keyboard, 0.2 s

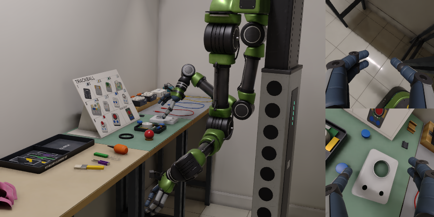R 13 505 2205, -61 77 21, -12 -35 93, 115, tips 0 -67 145, 12 65 147, -12 65 146. L -35 720 1484, -56 82 -11, -20 0 98, 44, tips 0 31 145, 12 -30 147, -12 -30 146. Base. Camera 1379, 1 22 98, 100 -2 0

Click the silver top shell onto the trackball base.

R> d3 f7 w6 k9 e11 l5
